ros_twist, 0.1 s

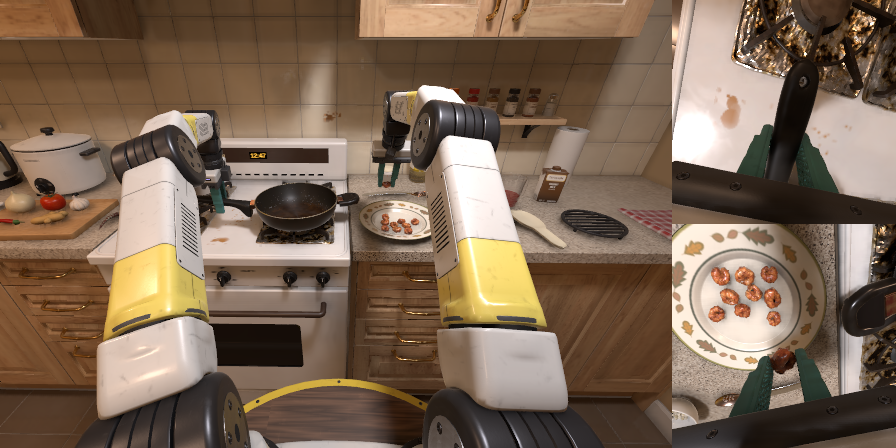R 857 -148 143, 34 0 -94, -1 100 0, 29. L 799 374 84, 16 5 -99, 99 5 16, 29. Camera -43 2 516, 86 1 -51, 1 -100 0

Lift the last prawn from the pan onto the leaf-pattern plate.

right_twist: {linear: {x: 0.045, y: -0.184, z: -0.138}, angular: {x: 0.01, y: -0.02, z: -0.22}}
right_gripper: {position: 0.025}
left_twist: {linear: {x: 0.000, y: 0.000, z: 0.000}, angular: {x: 0.00, y: 0.00, z: 0.00}}
left_gripper: {position: 0.025}
